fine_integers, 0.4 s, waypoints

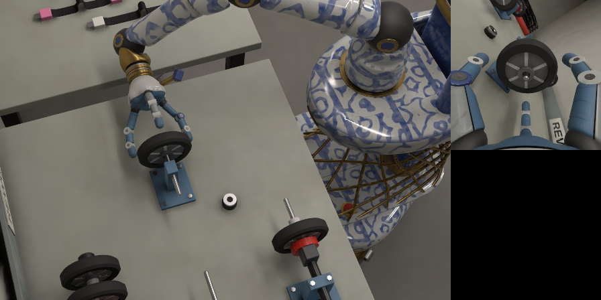R 609 26 85, 5 100 -7, 87 -1 50, 131, tips 0 -74 146, 63 36 147, -64 37 147. Base. Camera 810 806 1537, -20 -43 -88, -93 37 3
60942,2553,8490,-9995,-16361,-15699,13097,0,-7388,14639,6321,3649,14689,-6373,3680,14704,0,0,0

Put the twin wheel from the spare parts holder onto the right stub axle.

61054,5031,8558,-10006,-16362,-15688,11817,0,-6788,14639,5621,3238,14638,-5733,3382,14654,2,-4,-1
